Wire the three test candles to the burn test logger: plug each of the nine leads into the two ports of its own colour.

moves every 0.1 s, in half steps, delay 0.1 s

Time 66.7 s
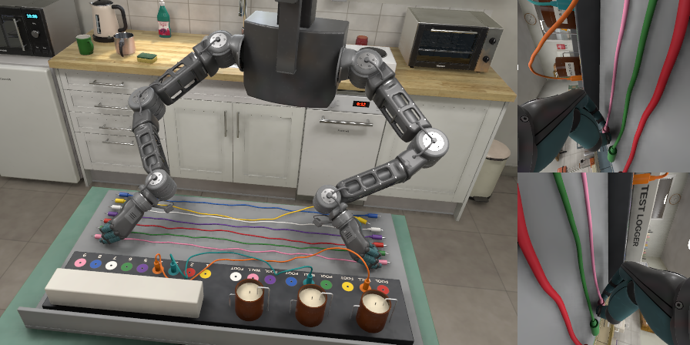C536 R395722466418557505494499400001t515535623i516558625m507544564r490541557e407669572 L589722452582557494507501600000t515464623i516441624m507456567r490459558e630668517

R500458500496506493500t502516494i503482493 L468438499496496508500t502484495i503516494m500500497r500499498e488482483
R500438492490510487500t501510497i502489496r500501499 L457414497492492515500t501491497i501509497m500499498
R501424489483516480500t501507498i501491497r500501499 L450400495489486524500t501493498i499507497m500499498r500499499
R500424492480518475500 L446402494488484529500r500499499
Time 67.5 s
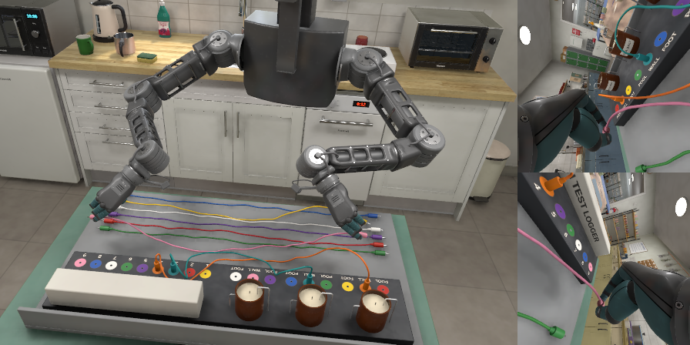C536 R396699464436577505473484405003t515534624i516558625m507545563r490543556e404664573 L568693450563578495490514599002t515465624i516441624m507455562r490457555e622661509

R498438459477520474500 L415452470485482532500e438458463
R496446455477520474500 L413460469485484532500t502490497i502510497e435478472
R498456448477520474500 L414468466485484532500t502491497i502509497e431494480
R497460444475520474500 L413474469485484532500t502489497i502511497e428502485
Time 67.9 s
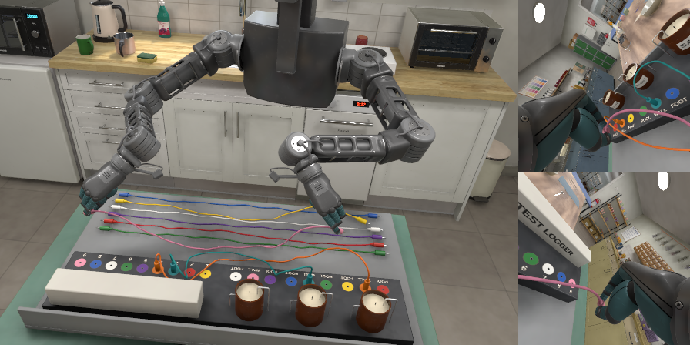C536 R396688455452588500456476413003t515534624i516558625m507545563r490543556e407662567 L550684444545589493475520595002t515465624i516441624m507455562r490457555e610652500

R495468443475520474500 L412478467483484533500t502486496i502513496e427502487
R495474443475520474500 L412480467483484533500t502484494i502515494
R495480445477520472500 L414484466483484533500t502482493i502517493
R495484445477520472500 L414488466484484530500t503480492i503519491
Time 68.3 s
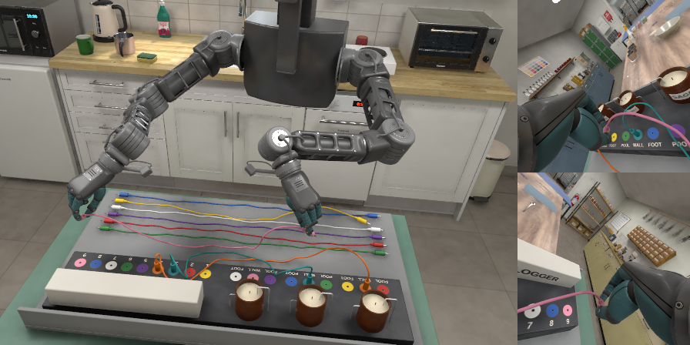C536 R396681443469595490440472425003t515534624i516558625m507545563r490543556e413659558 L531679436525596487459522588001t515464624i516441625m507455562r490457555e595652498

R493500450477520474500 L415492468484484530500
R492516454475520474500t502511497 L413494469482484531500
R490536474475520474500t502510497e514508491 L413504470483484533500i502519492
R489546491475520474500e500520508 L418516471483484533500
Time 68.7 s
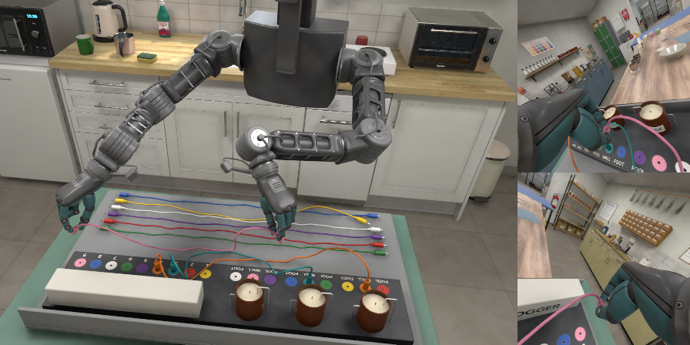C536 R395682433486596478425475439002t515534624i516558625m507545563r490543556e420658550 L513677429506597478444521580001t515464624i517442624m507455562r490457555e579653498

R485556507477520474500t502509497 L437540480483484533500
R487556512477520474500 L461564489482484531500e481534514
R486550517475520474500 L487576500484484530500
R486542517475520474500 L502574508485484532500t502487495i502513495
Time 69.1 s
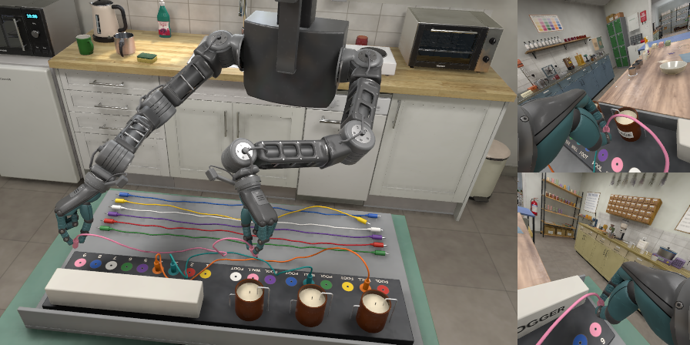C536 R393693433499593464413482455002t515534624i516558625m507545563r490543556e420663553 L501687425488594467431515570001t515464624i516442624m507455562r490457555e569656501

R486534517477520474500 L512564513483484533500t501493498i501507498
R488526514477520474500 L513550515482484531500
R491518511481516479500 L510534512487486525500
R494514508487510485500 L507524508491490518500
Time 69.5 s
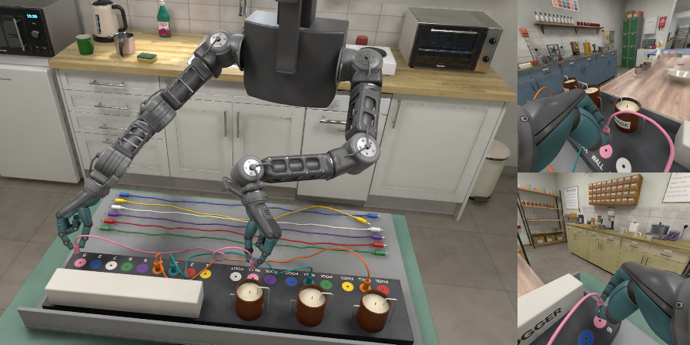C536 R391699436510585448405493470002t515534624i516558625m507545563r490543556e418670559 L502698427472585455421506561002t515465624i516441625m507455562r490457555e576668504

R497506505493506492500 L503514503
R499504503
L500502500
hold
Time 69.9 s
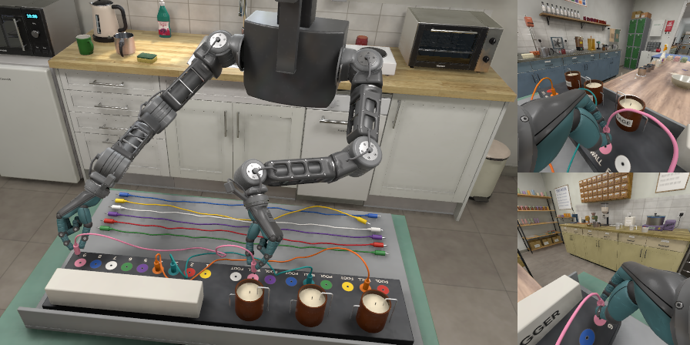C536 R390701437512582444403497474002t515534624i516558625m507545563r490543556e418673561 L503700428469582452419503558002t515465624i516441625m507455562r490457555e578671506

hold
hold
R499510496503500495500 L498510501502500506500
R498520492503500491500 L498520501503500510500
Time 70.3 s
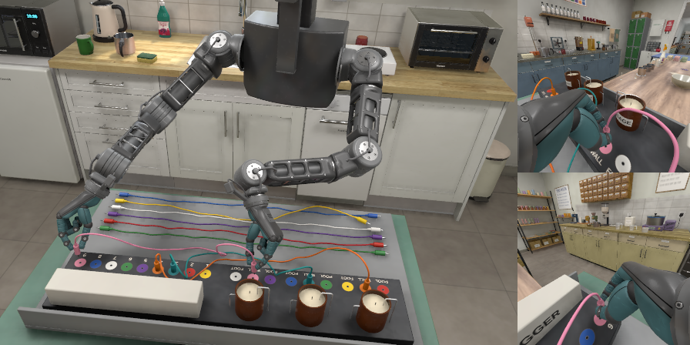C536 R390701437512582444404497474002t515534624i516558625m507545563r490543556e418673561 L503701428469582452419503558002t515465624i516441625m507455562r490457555e578671506

R500522492503500491500 L501524502502500508500
R499516498 L500518500e504502501
R500512500 L500514500
R498512501 L500510500
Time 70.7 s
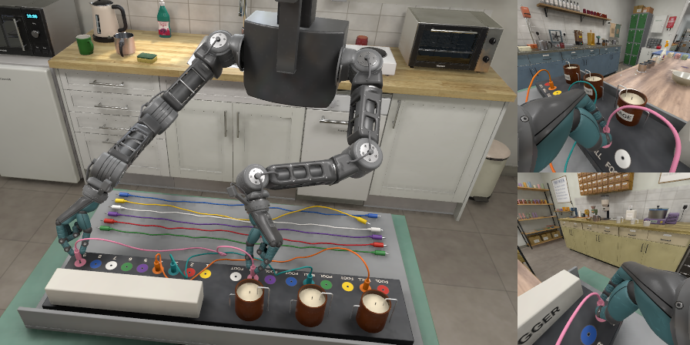C536 R390705436516582446403502474002t515534624i516558625m507545563r490543556e420672559 L502705428465581453419499558002t515465624i516441625m507455562r490457555e579673507

L500506500
L500504500
Lt502489497i502511497
Lt501487496i502513496
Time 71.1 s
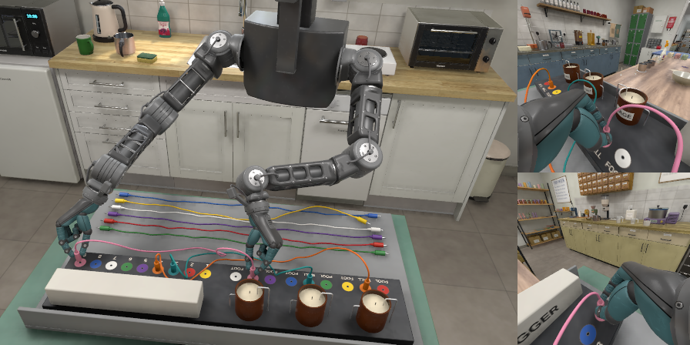C536 R390706435516582446403502474002t515534624i516558625m507545563r490543556e420672559 L502706428465581453419499558002t515465624i516441625m507455562r490457555e579673507

Lt502485495i503515495
Lt502483494i503517493
R501502502t501510497 L501504502501500502500t502478491i504522490r500500501
R503506503497500503500t501511497i501490497 L503506501499500504500t502476490i503523489
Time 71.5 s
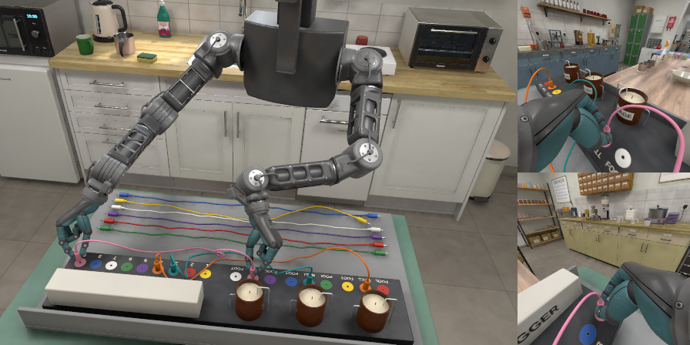C536 R390706435516582446403502474002t515534624i516558625m507545563r490543556e420672559 L502706428465581453419499558001t515465624i517442625m507455562r490457555e579673507

R504510505493500504500 L503512501499500504500t503475490
R504514505t502512496i502488496 L501516504i505523489
R502518506t502515495i503485494 L501518504
R502518506498500501500t501517494i503483493 L503516503498500501500
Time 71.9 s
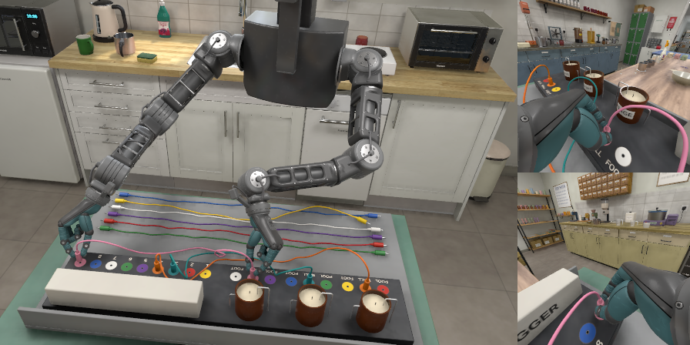C536 R390707436515581443403499474002t516534624i516558625m507545563r490543556e420674561 L502707428463580452419497558001t515464624i516442624m507455562r490457556e580674507

R502518508496498501500t501519493i503480492 L504520507496500501500
R503520510496500501500t501522491i503478490 L505524509496500501500
R503522510498500501500t502524490i504476489 L503526510498500501500
R504520507i503476488
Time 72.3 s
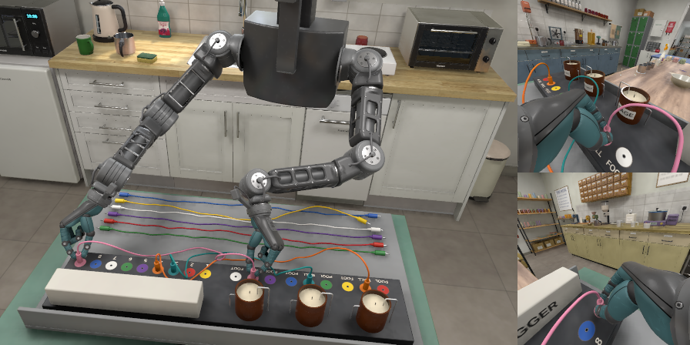C536 R391708436514579440404498474001t517535623i518558625m507545563r490543556e419676563 L503708429462578450419498558001t517465624i516443624m507455562r490457556e582676508

Rt501523491
R504520507502500499500 Lt499475489i504522490
hold
hold
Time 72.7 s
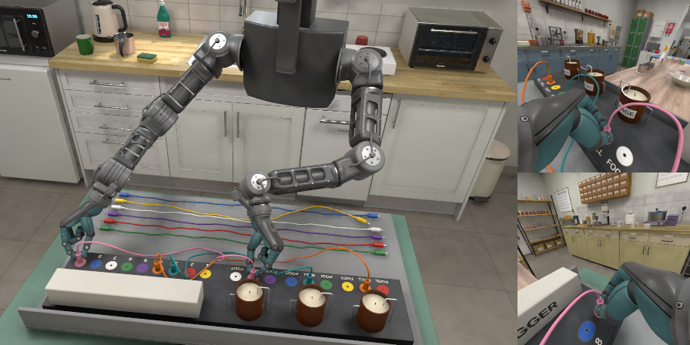C536 R390709436514578440404497474001t517535624i517557625m507545563r490543556e419677564 L503709429462577449419498558001t517465624i517443624m507455562r490457556e582676509

R504522505508500498500
R501522504511500496500
R504522505511500496500 L502514506
R504520505
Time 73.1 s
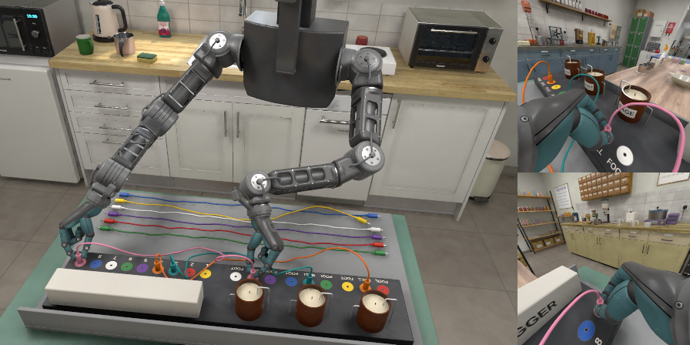C536 R390709436515580442404499474001t518535624i517557625m507545563r490543556e419676563 L503709429462577449419498558001t518464624i518442624m507455562r490457556e582676509

hold
hold
Rt499523491 L502518506
L502522508
hold
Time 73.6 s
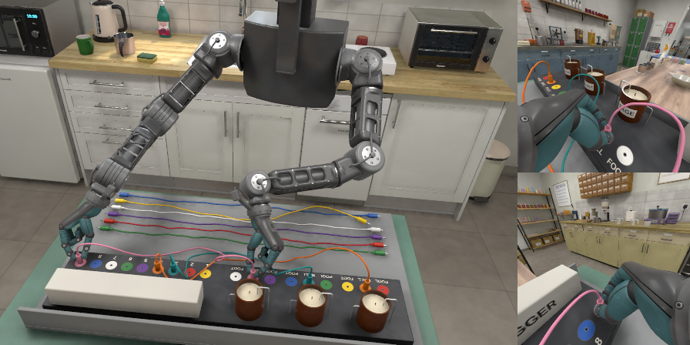C536 R390709436515581443404500474001t517535624i517557625m507545563r490543556e420675562 L503709429462577449419498558001t518464624i518442624m507455562r490457556e582676509

R504516507
R501508504502500499500 L501510504502500499500
R501502502 L500500500
R500498500500500500500 L499498498
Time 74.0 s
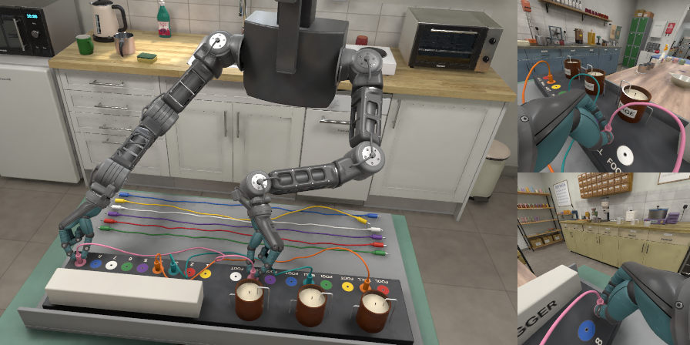C536 R390709436515581443404500474001t517535624i517557625m507545563r490543556e420675562 L503709429462577449419498558000t517464624i518442624m507455562r490457556e582677509

R499496498t500518493i503481492 L499498498t499481493i501518493
Rt500506498i501493498 L498498501t501494498i500506498
R500498500t501499500i500501500 L498500501t501501500i500499500
Rt501497500i499503500 Lt501503500i501498500
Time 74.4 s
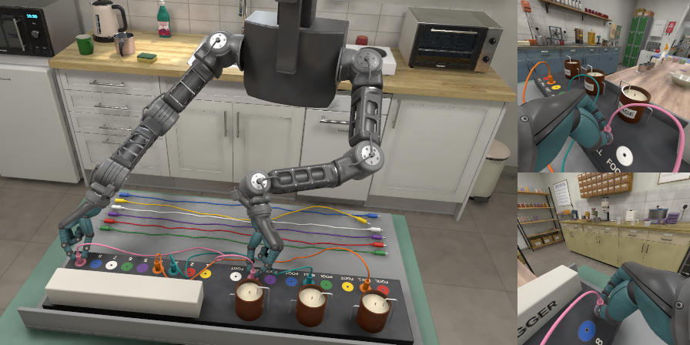C536 R390709436515581444404500474002t516534624i517558625m507545563r490543556e420675561 L503709429462578450419498558002t516465624i517441625m507455562r490457556e581676508

Lt501502500
Rt500499500
hold
R500502500t499499500i499501500m500499505r500498504e494494502
R501498502m500499506r500497506 L498498501
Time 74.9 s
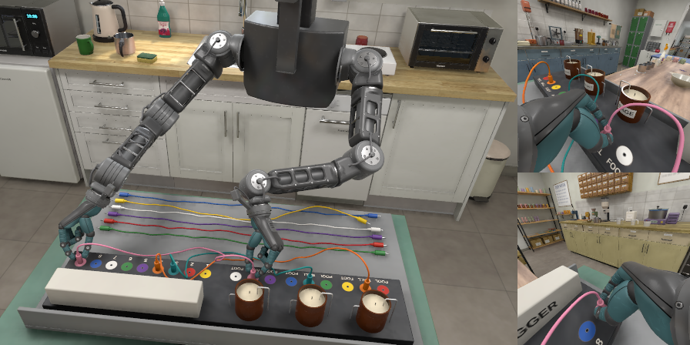C536 R390709436515581443404500474006t517532624i517561625m507545563r490543556e420675561 L503709429462578450419498558005t517467624i518439625m507455562r490457556e581676508

R500476506i499501500r500497506 L502478506i500501499
R497452511501498502500t499498500i499503500r500499506 L507450510t500501500i500500499e515484489
R495422518507494508500m500500502 L511420515504504492500i500500499e517470480
R494402521513490515500r500501503 L514404519509508482500t500503500i499499500m500501504r500501503e513458475
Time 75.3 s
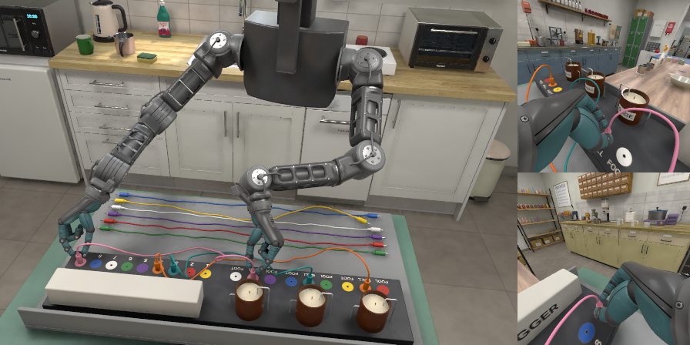C536 R390704437515581443404500473007t516531624i516562625m507544568r490540562e418673562 L503704430462578450419498558005t517467624i518440624m507455562r490457556e582675508

R496398520517484520500m500500502 L512400519513514475500t499503500i498498501m500502507r500501505
R497410518519482521500m499500502r500500501 L513410515514514471500i498497501m500502508r500501505
R498438513516486518500m499500502 L510436512511512476500t499501500i498498501m500500506r500501506
R500462508512492513500m500500502 L504460507508508485500m500499505r500501505
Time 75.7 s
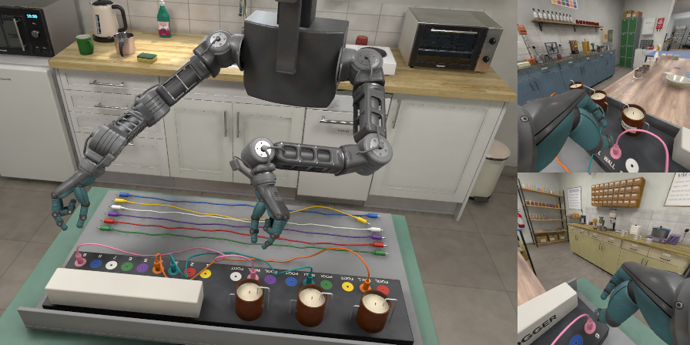C536 R389685442509588453407491464010t515529624i515564625m507544571r490540565e412667563 L506686434471586458424506565008t516470624i517437625m507457569r490458560e584666503

R499486504506496506500m500500502 L503484503504504492500i499499500m500500502r500501504
R501496502m500500502 Lm499500502
Rm500500502
L500500500t499500500
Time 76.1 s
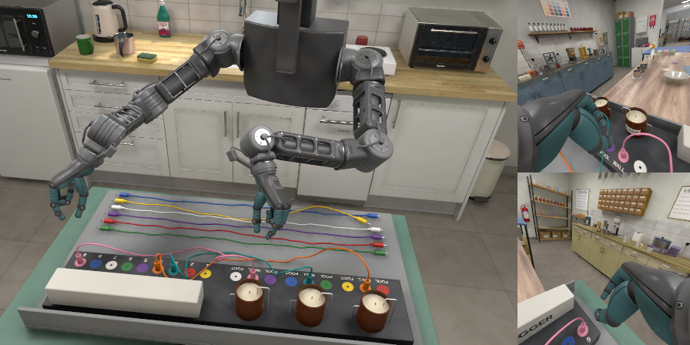C536 R389680443506591458410487459010t515529624i515565625m506543573r490540566e411664563 L507680435476590462427509568009t516471624i515436625m506457573r490460566e583663501

L503500501
R500502508 L514500506m500500501
R503502518501500502500 L531502511
R508506533506496506500 L557506520504504492500e554502500
R511508543512490513500 L573506527507508483500
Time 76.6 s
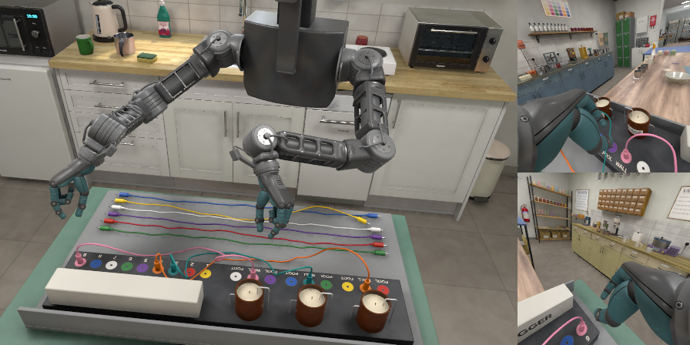C536 R389680445505591458410487459010t515529624i515565625m506543574r490540566e410665564 L510680436476589462427509568010t515471624i515435625m506457574r490460566e586664501

R512508546519484519500 L582506529511512476500
R512508546522480524500 L583506531516516470500
R512508546523480526500 L585506530516518466500
R512510546523480528500e475490535 L585504530516518466500
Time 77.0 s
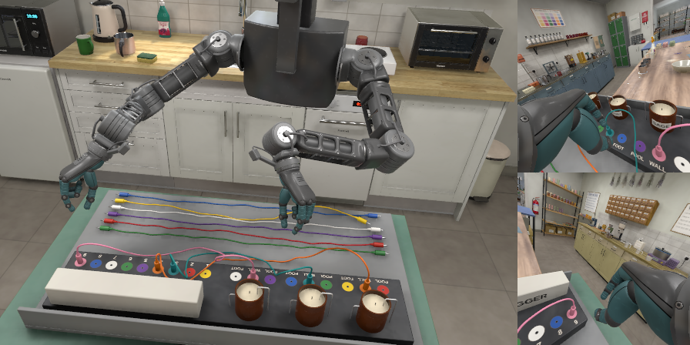C536 R391682454497595469416481449010t515529624i515565625m506543574r490540566e406666571 L526682442487595470435515574010t515471624i515435625m506457574r490460566e600663502

R512514546523480528500 L583506531516516466500
R512518545525480528500 L583506531516516466500e566476511
R513526542525480528500 L582510529516518466500
R514530538525480528500 L584512528516518466500
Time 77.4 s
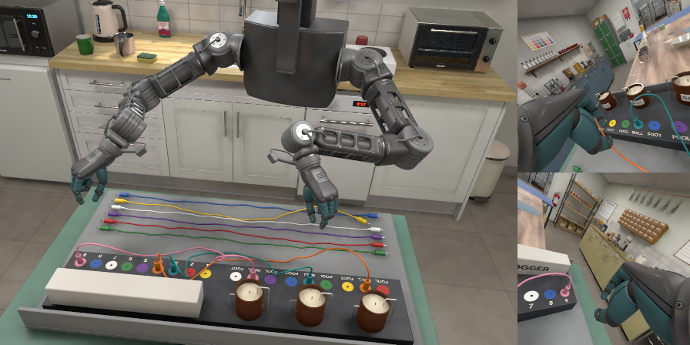C536 R392685464481597483429475434010t515529624i515565625m506543574r490540566e402664577 L544683449508598481449521583010t515471624i515435625m506457574r490460566e613660504

R510538532525480526500 L582518529516516466500
R508544527523480526500 L580524529516516466500
R508548520523478528500 L579530526517518467500
R509552514523480528500 L577538524517518467500
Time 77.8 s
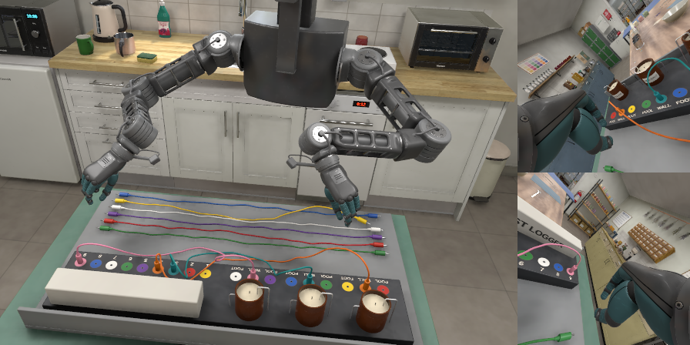C536 R394692471464593495445474421010t515529624i515565625m506543574r490540566e400664582 L562686455530595489465522591010t515471624i515435625m506457574r490460566e626656508

R509554508525480528500 L574548521515516466500
R508554504525480526500 L566558517515516466500e537492524
R505552503523480526500 L556570512516518466500e524496518
R503552503523480528500 L545574505516518466500
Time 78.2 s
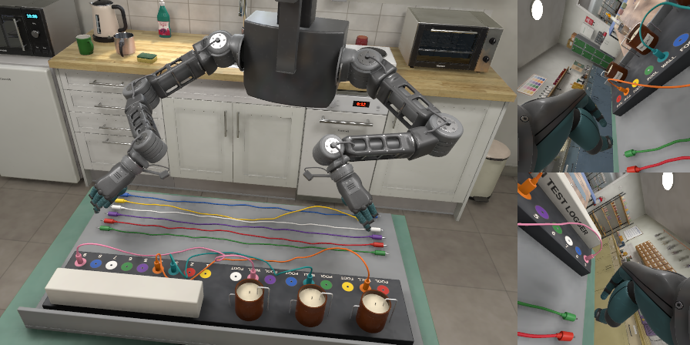C536 R395702474446584504462480410010t515529624i515565625m506543574r490540566e401666582 L578696460550586494481518597010t515471624i515435625m506457574r490460566e636654514

R505548503523480528500 L535572504516518466500
R504540501523480528500 L528562502515516468500
R504532501523480526500 L520548502515516468500
R504526501522480524500e501496491 L515538502515516468500
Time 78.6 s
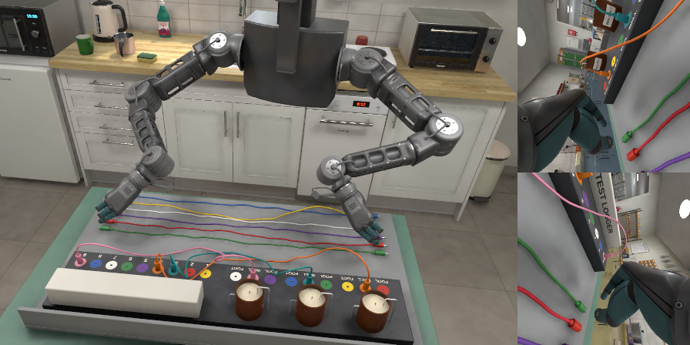C536 R395712475430571508478489403010t515529624i515565625m506543574r490540566e402668580 L586709461569572496497509600010t515471624i515435625m506457574r490460566e637656516

R503518501517484522500 L509526501511514474500
R501510502513488515500 L506518500507510483500
R501506502506494506500 L504510499504504492500
R500504500
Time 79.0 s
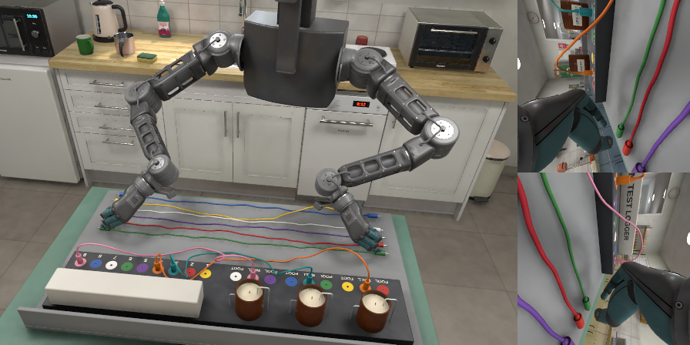C536 R396715475419558507491499400010t515529624i515565625m506543574r490540566e403667579 L589715461581559494507501600010t515471624i515435625m506457574r490460566e635658515

L500502500
R500500500500500500500
hold
R500500500
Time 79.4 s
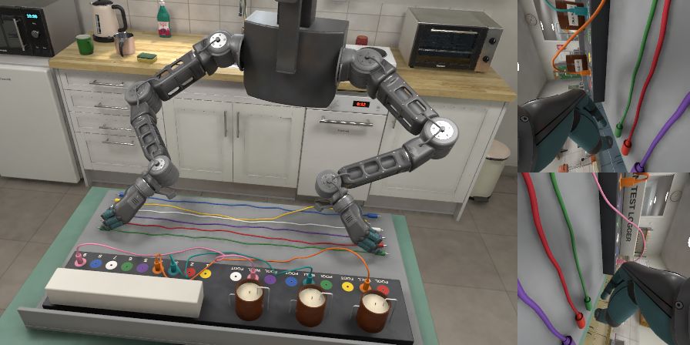C536 R396715475418557507492500400010t515529624i515565625m506543574r490540566e403668579 L590716461581558494508500600010t515471624i515435625m506457574r490460566e635658515

R500502500
R500510500 L502510499
R498522501 L501522497499500498500
R500530500 L501530497
R500530500t500502500i500497500 L500532500t500498500i500503500
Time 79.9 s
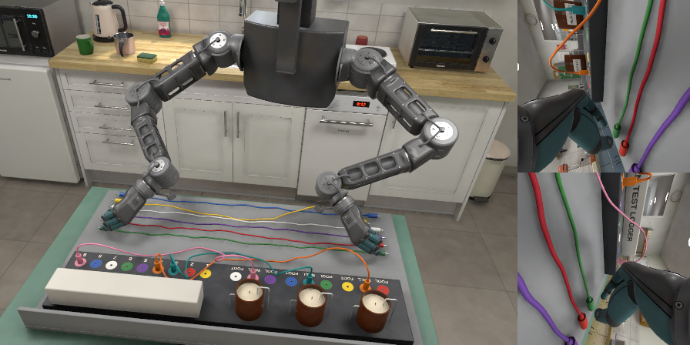C536 R395718475418557507492500400010t515529624i515565625m506543574r490540566e403668579 L590718461582558494508500600010t515471624i515435625m506457574r490460566e634659515

R499524498t500503499i500496499 L500526500t500497499i500504499m500500499
R500518500t500502500i500498500 L500518500t500498500i500503500m500499500
Rt500504499i501496499m500500499 Lt500496499i500504499m500500499
R500504500t501509498i502491497m500500497r500500497 Lt501490498i501509498m500500497r500500497
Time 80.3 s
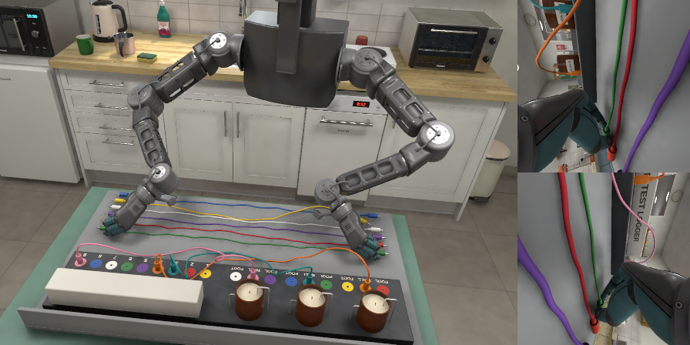C536 R395723475418557507491500400006t515531623i515562625m506543574r490540566e405670578 L590722460582557494507500600006t515469623i515438625m506457574r490460566e633661515

Rt502515496i503486495 Lt502484495i502514495
Ri502486495m500500497r500500497 Lm500500497r500500497
Rm500500497r500500497 Li503515495m500500497r500500497
Rm500500497 Li502514495m500500497
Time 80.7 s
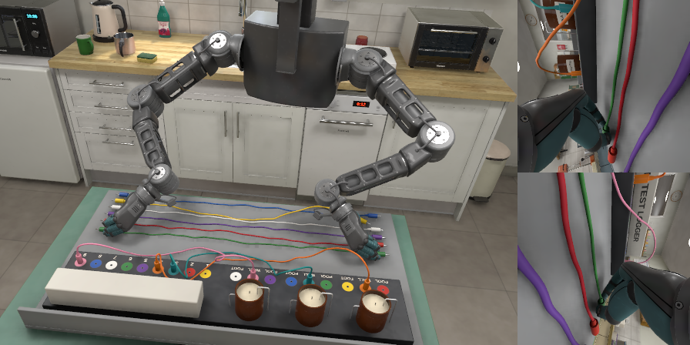C536 R395722474418557507491500400001t515536623i516560624m507543571r490540563e405670578 L590722460582557493507501600000t515464623i516440625m506457571r490460563e633661515

Ri502486495m500500497r500500497 Lm500500497r500500497
Rt501512496m500500497r500501497 Lm500500497r500500497
hold
R501502504t502515495i503483494m500500497r500501498 L499502504t501486495i503518493m500500497r500499497
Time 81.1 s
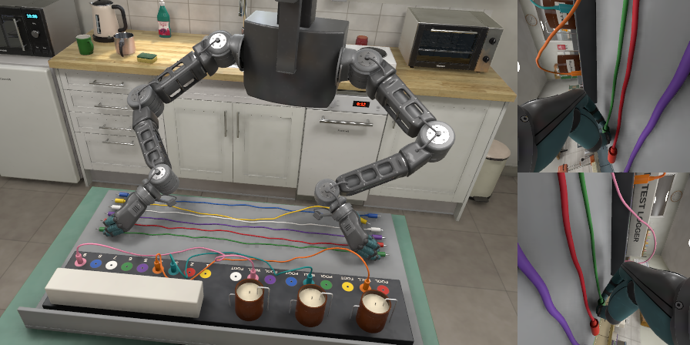C536 R395723474418557507492500400001t515536623i516559624m507544567r490541559e405670578 L590722460582557493508501600000t515464623i516440625m506456567r490459559e633661515

R505492503t502517494i503481493m500500497r500501498 L497492503t502484494i504520492m500500497
R509476501499500498500 L492476502501500502500t502483494i504521492e500486494
R513450494494504494500t502515495i503484494m500501498r500501498 L486446496496496508500t502485495i503517493m500499498r500499499e504476492
R514428485490510487500t501509497i501490497r500501499 L482424491494490514500t501492498i499510497
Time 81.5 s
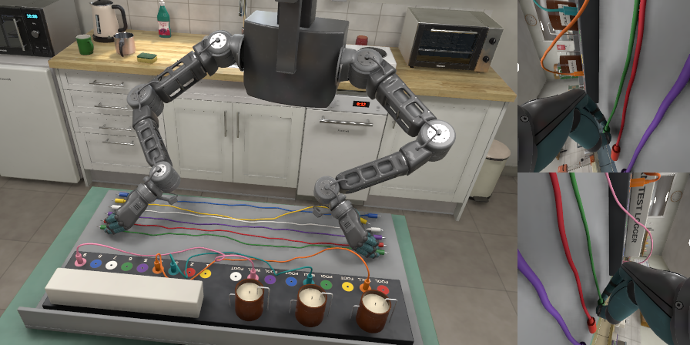C536 R396720475419558507492499400000t515536623i516558624m507544564r490542557e404670578 L589720461581558493508501600000t514464623i519442625m506456564r490459557e633660514

R516416483483514480500t501506498i501493498 L482412489491486524500t502494499i499507498m500499499r500499499
R517414480480518475500m500501499 L482410489486484529500
R519420475477520474500 L479414486485484532500t503492498
R525424465477520472500t501508498i501491497e511488467 L473418479485482532500t502490497i501509497
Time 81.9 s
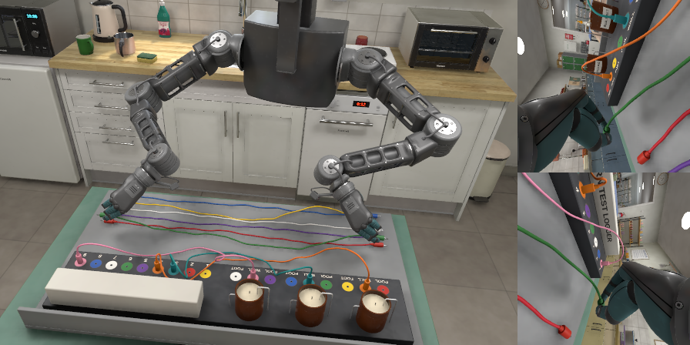C536 R400704471429570507480490403002t515535623i516559625m507545563r490543556e403667577 L585702458571571496497509600002t515466624i516441625m506455563r490457556e635655514

R526432456477520472500e517488459 L467426468485482532500e486482483
R529440451477522474500e525492452 L459436463485482532500e476486478
R531450446477522474500e533496450 L455446457484484530500
R533456444475520474500 L454454454486484529500
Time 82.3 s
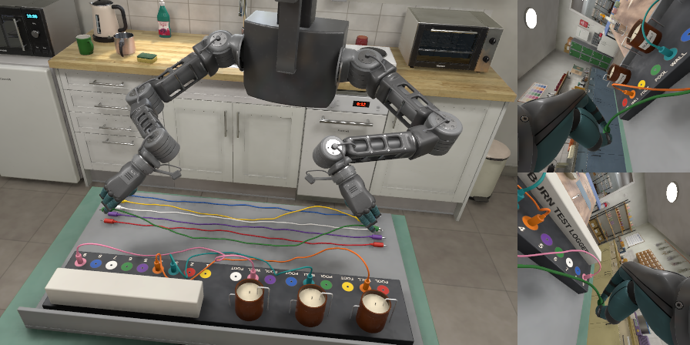C536 R406691462445583504463480409002t515535624i516559625m507546562r490543556e407665569 L577689452553584495482517597002t515465624i516441625m506455563r490457555e633652511

R532462442475520474500 L452462452485484532500
R532468442477520474500 L451468450485482532500
R530474442477520472500 L453474450484482530500t501488496i502511496
R528476441475520472500t501509497 L452478448484484530500t501489497i501510497
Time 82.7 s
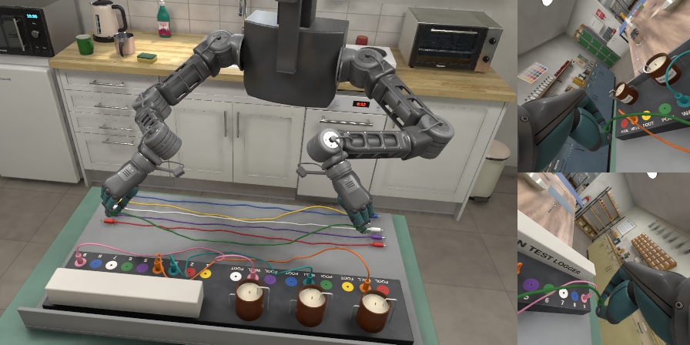C536 R414684450462592496446474420002t515535624i516559625m507546562r490543556e415664558 L566681442535593492466521592002t515465624i516441625m506455563r490457555e625652507

R528480443475520474500 L450484448483484533500t502487496i502512496
R530484442477518474500 L450488448483484533500t502485495i502514495
R531492444477520474500t501508498 L451494450485484532500t502483494i503517493e458506486
R528502447475520474500t501509497 L453502452484484530500t502481493i503519492e461508489
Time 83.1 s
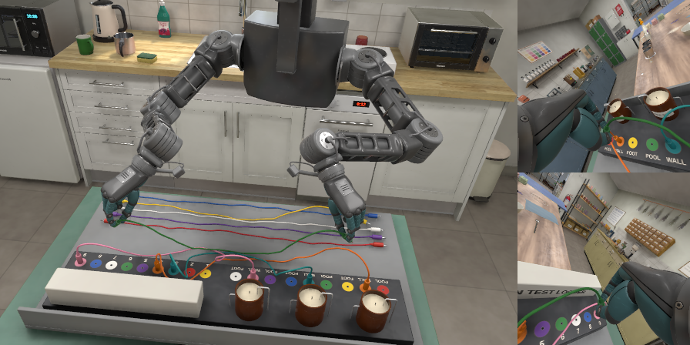C536 R420680438479597485431475433002t515535623i516559625m507546562r490543556e424663550 L555678431514598484451521584001t515464624i516441625m506455563r490457555e616654503

R524520457475520474500t501511496i502488496 L458518454484484530500t503479492i504521491e467514494
R512540471475520474500t501509497i501491497 L465538463483482533500
R501558489477520472500t501511497i502488496 L482558483483482533500
R491564505477520472500t501508498i501492498 L500570500485484532500
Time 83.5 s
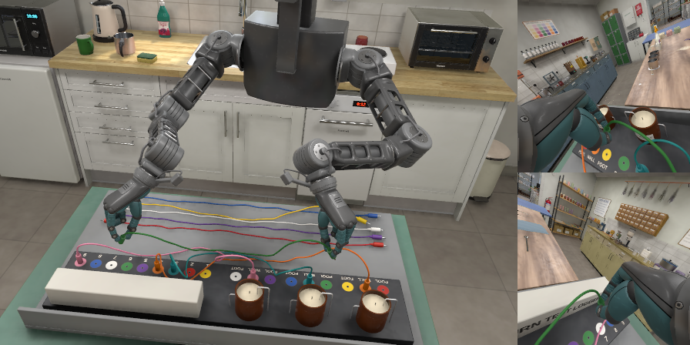C536 R425685429494595470417479448002t515535623i516559625m507546562r490543556e432664545 L547683422495597474436517575001t515464624i519442625m506455563r490457555e609657502

R486560515477520474500e485542534 L512570511484484530500t503483494i500517493
R486552517475520474500 L514562512485484532500t503490497i498511496r500499500
R486540515475520474500 L512548513483482533500t503492498i498509497
R488532516477518474500 L512538513484484530500t504491497i500509497
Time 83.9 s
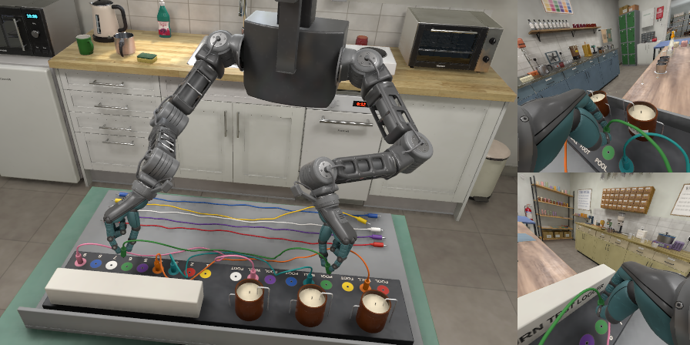C536 R423696431507589455408488463002t515535624i516559625m507545562r490543556e430672551 L548696423477590463425508566002t514465624i516441625m506455563r490457555e614666507

R492522513483514478500 L509526510488488523500
R493514511488510487500 L506518506493492517500t502490497
R497506503494506494500 L503510503t500490497
Rt501509498i502490497 L503506501499498503500e504498501
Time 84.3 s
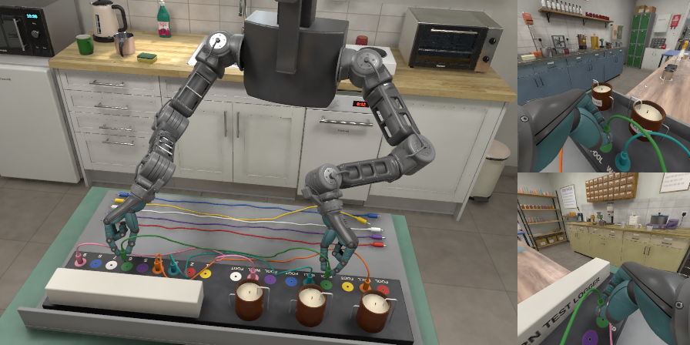C536 R421700433513582444404497473002t515535624i516559625m507545562r490543556e429679557 L549700425467583454419501559002t517465624i516441625m506455563r490456555e619672512

R500502500
hold
L500500500
hold
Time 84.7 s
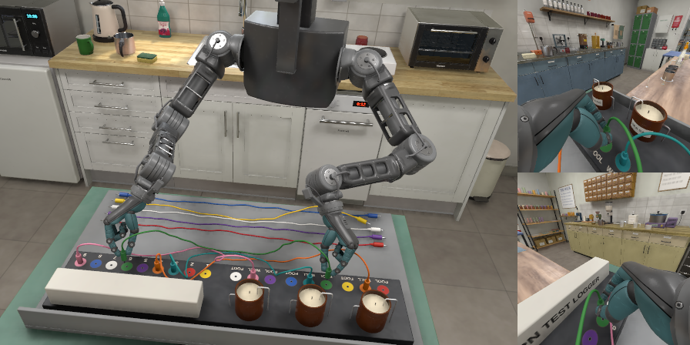C536 R421701433514582444404498473002t515535624i516559625m507545562r490543556e429679557 L549701425467583454419501559002t516465624i516441625m506455563r490456555e620672513

hold
hold
R501508502502500493500 L498510501497500499500
R501514504503500489500 L498518501495500497500
R499518504503500491500 L498522501497500497500
